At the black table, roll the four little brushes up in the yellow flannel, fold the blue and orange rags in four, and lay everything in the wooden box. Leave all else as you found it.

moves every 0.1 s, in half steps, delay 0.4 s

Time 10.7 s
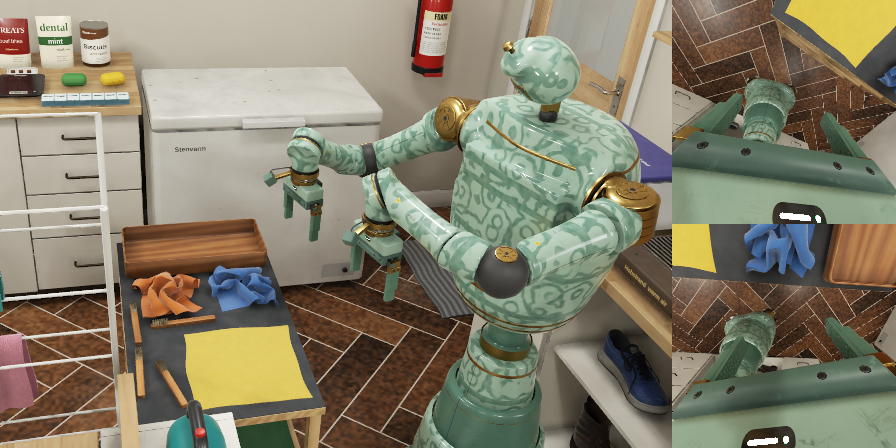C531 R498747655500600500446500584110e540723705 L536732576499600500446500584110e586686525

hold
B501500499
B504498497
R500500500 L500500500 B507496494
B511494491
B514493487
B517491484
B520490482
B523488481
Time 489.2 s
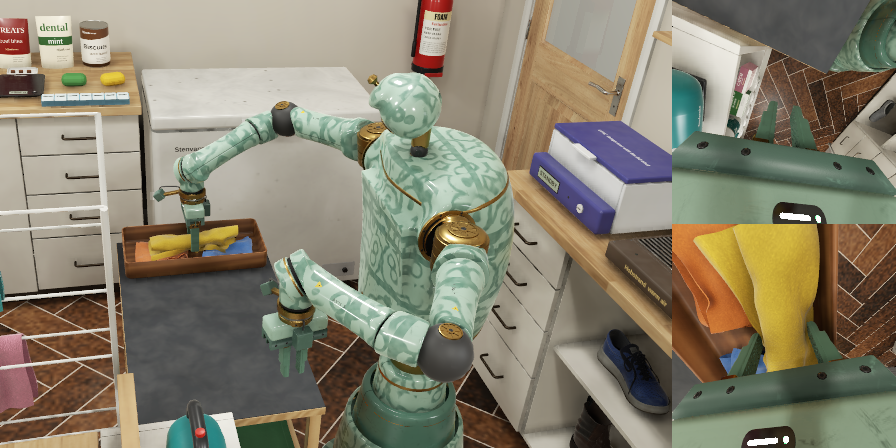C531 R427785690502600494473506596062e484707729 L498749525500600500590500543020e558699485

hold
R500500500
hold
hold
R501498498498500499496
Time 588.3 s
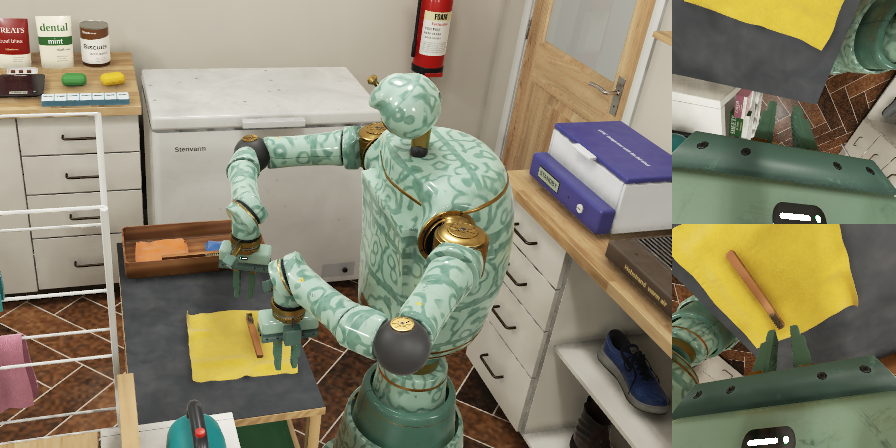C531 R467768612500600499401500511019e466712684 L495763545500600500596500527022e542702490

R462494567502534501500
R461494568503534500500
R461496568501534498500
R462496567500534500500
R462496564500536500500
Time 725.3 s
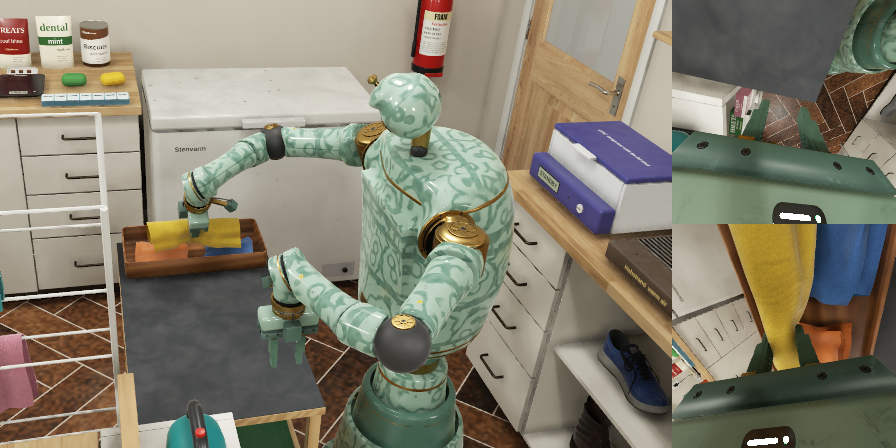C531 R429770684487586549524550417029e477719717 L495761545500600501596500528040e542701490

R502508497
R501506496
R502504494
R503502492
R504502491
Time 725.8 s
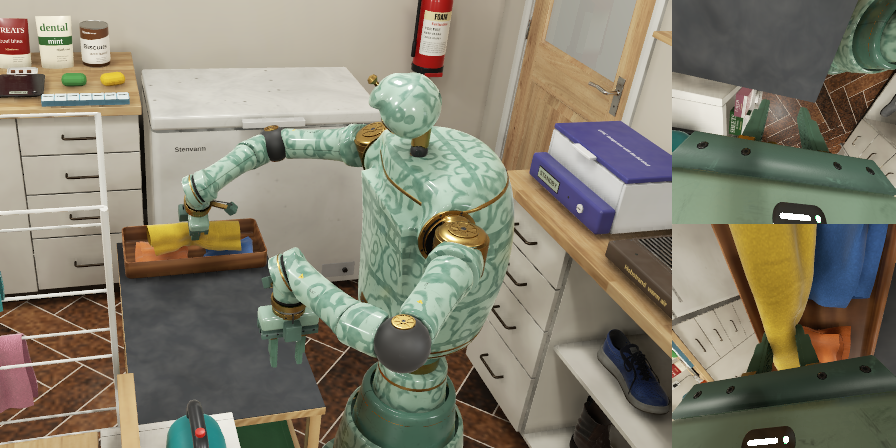C531 R429773684487586549524550417029e478720716 L495761545500600501596500528040e542701490

R504502491
R505502489
R505502489
R503502490
R503502490497500500500
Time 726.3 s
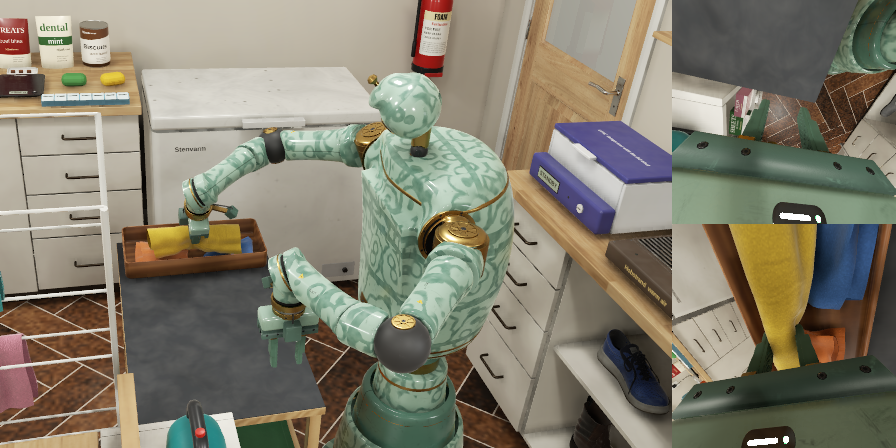C531 R429774682487586549524550417029e477721715 L495761545500600501596500528040e542701490

R504504488
R505504489497500498500
R504504491497500498500
R503502492
R503502495
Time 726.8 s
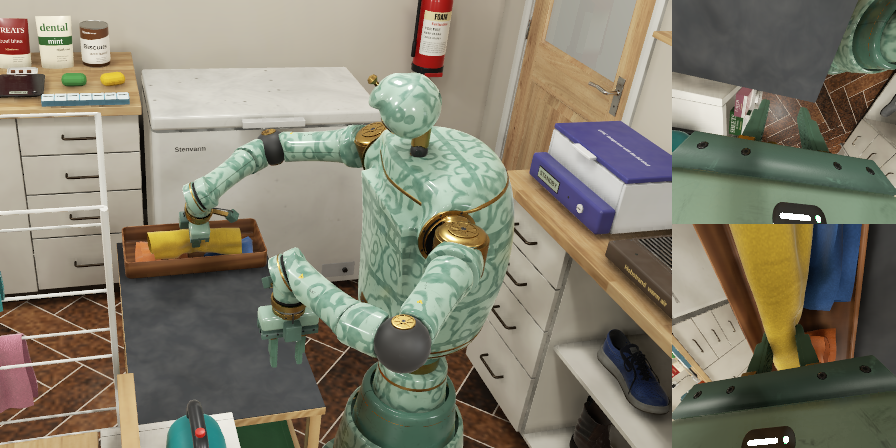C531 R430775680487587548524550417029e476721713 L495761545500600501596500528040e542701490

R502500497
hold
hold
hold
hold
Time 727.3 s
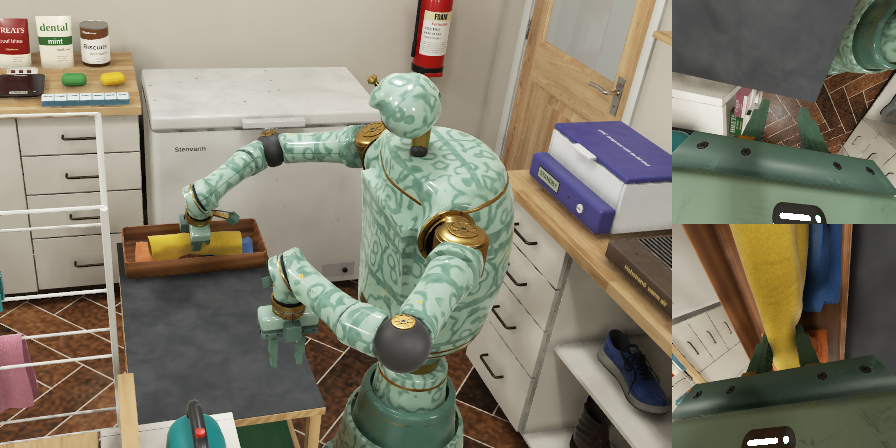C531 R431776677487588546524548416029e476722712 L495761545500600501596500528040e542701490

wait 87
R501498498497500500500
R502500497496500499500
R502502497494500498500
R502504494492500497500
R503506492490500497500
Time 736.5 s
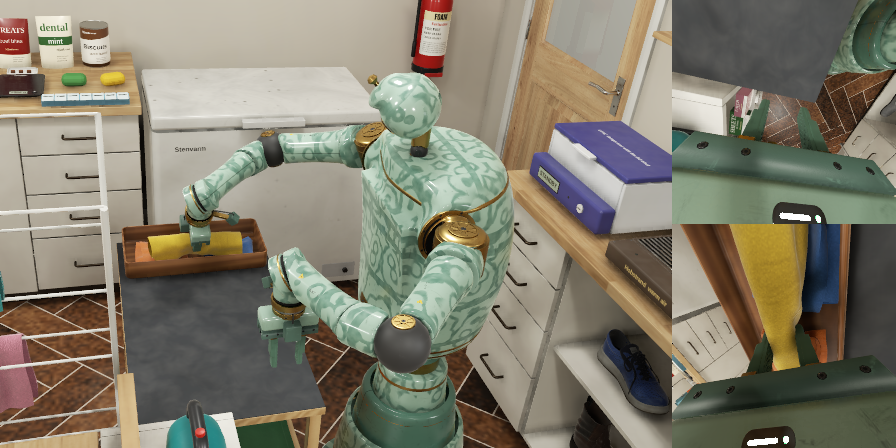C531 R431776677487588546524548416029e476722712 L495761545500600501596500528040e542701490

R503506492490500497500
R503506492490500497500
R503506492488500496500
R503506492488500496500
R503506495487500498500
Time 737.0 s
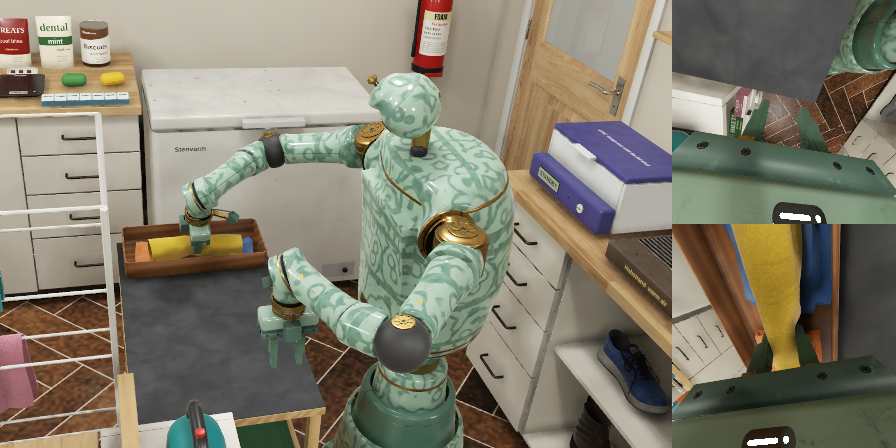C531 R431778675489591540525541412029e477723713 L495761545500600501596500528040e542701490

R503508495487500498500
R502506494488500496500
R503506492488500496500
R503506492488500496500
R503506495488500496500
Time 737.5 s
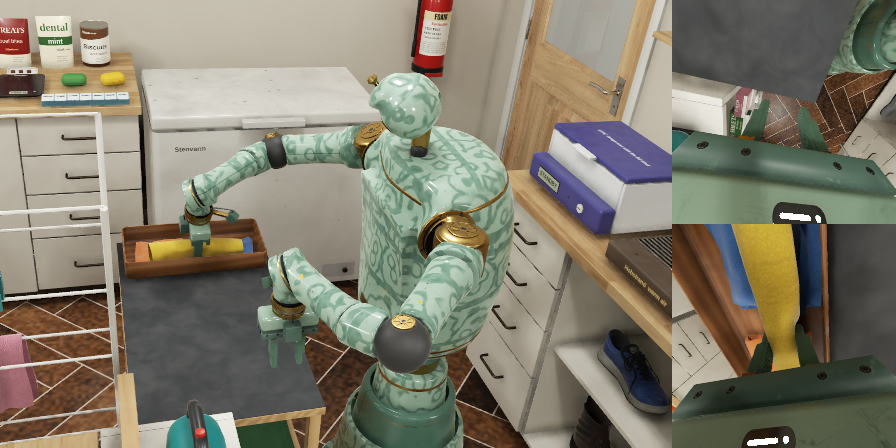C531 R432780674492595529526530408029e479724715 L495761545500600501596500528040e542701490

R502506497487500498500
R502506497488500496500
R502506497490500497500
R502506497490500497500
R502506497491500499500
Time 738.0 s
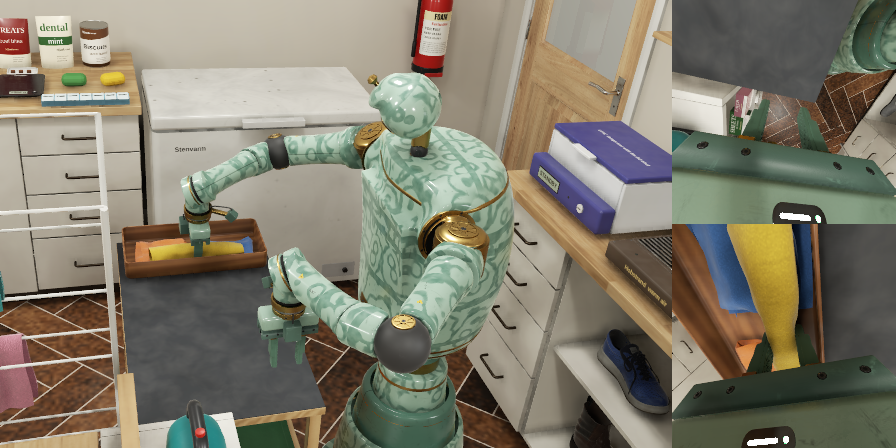C531 R432782672495598518527519406029e480726717 L495761545500600501596500528040e542701490

R501504498492500497500
R501502498494500498500
R503502500494500498500
hold
hold
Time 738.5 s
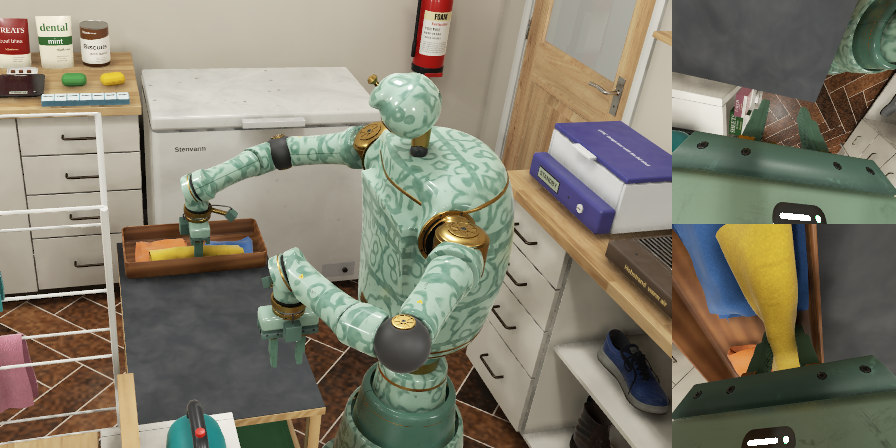C531 R433784671497600509527509404029e482727719 L495761545500600501596500528040e542701490

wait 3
R500500500498500499500
R501502498496500499500
R501504498494500498500
R500502500496500499500
R500500500497500500500
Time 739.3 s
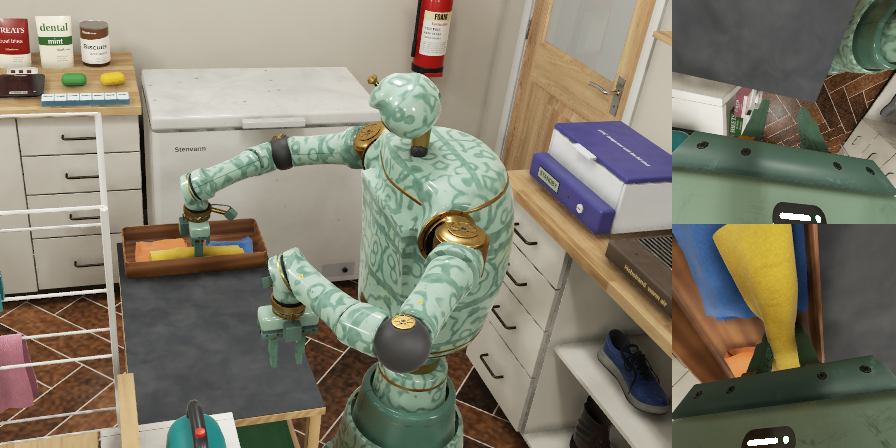C531 R433784671499600505527506404029e483727720 L495761545500600501596500528040e542701490

hold
hold
R502500501498500499512
hold
hold
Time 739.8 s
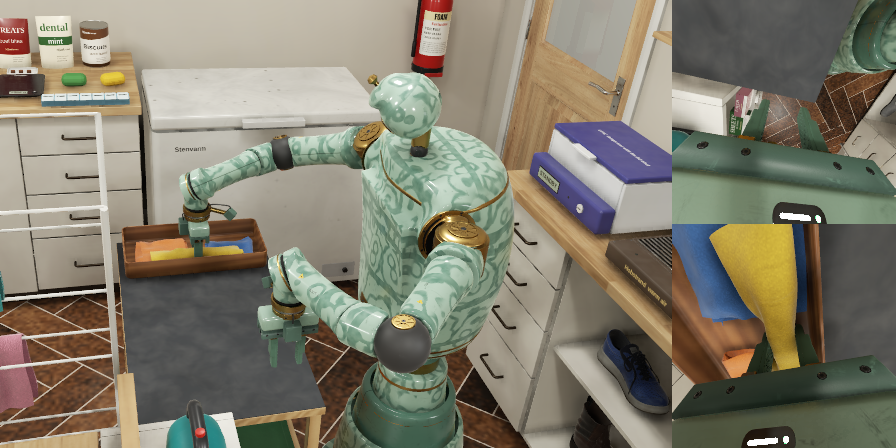C531 R433785671500600502527502404029e484728721 L495761545500600501596500528040e542701490

hold
R500496503
R500494503
R500492500
R500490500
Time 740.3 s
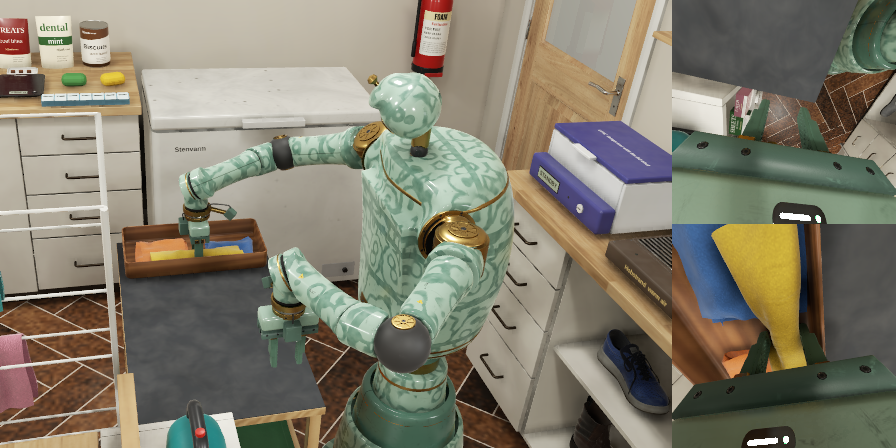C531 R433785671500600501528501404041e484728721 L495761545500600501596500528040e542701490

R502488501
R500488503
R500486503
R500486500
R500484500
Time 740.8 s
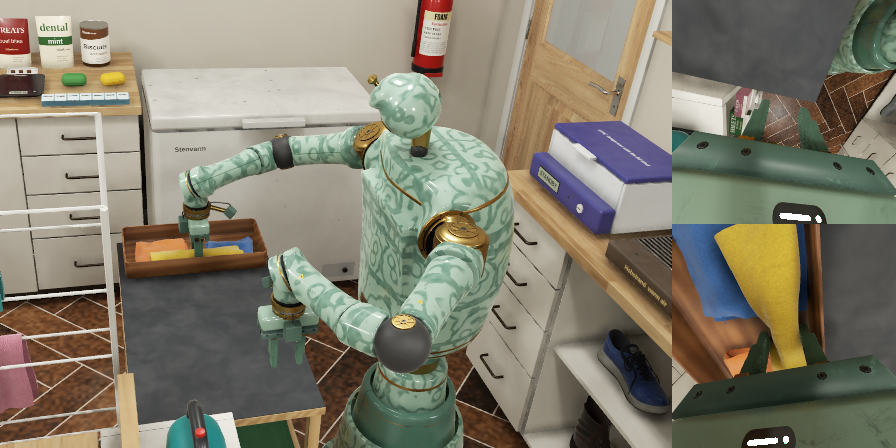C531 R433784671500600501528501404041e484727721 L495761545500600501596500528040e542701490

R502482501
R500480503
R500478500
R500478500
R502478501
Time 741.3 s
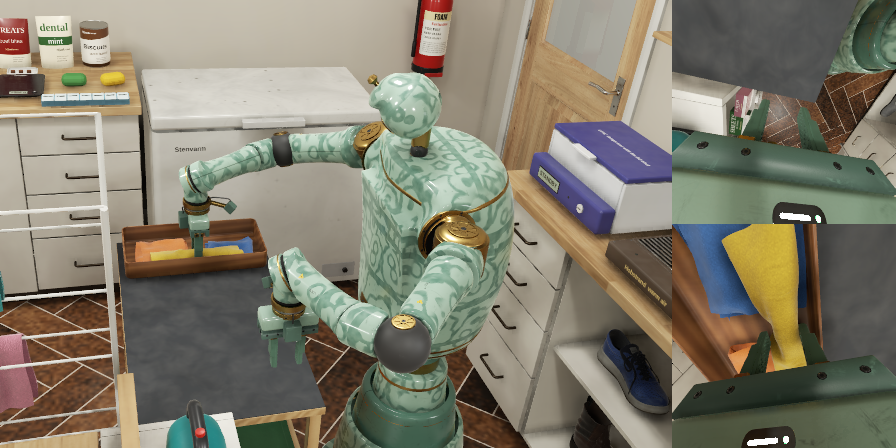C531 R433780671500600501528501404041e483726722 L495761545500600501596500528040e542701490

R502474501
R502472501
R502470501
R500468503
R502472504
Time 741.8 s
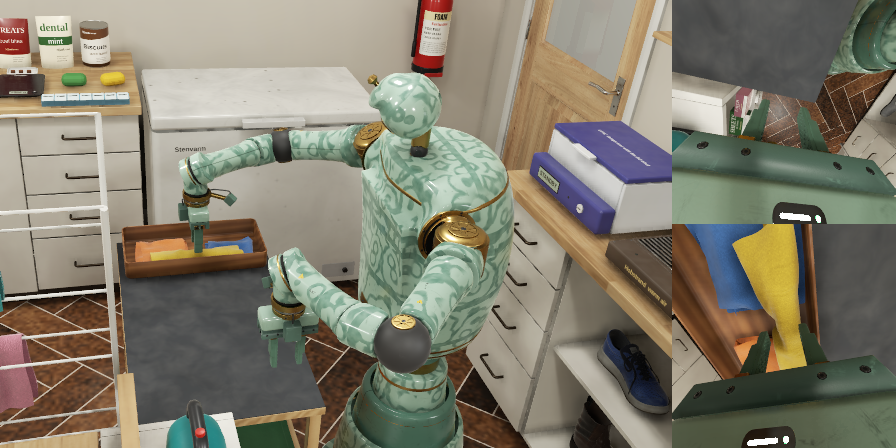C531 R433775671500600501527501404041e483723723 L495761545500600501596500528040e542701490

R503478502
R502488501
hold
hold
hold
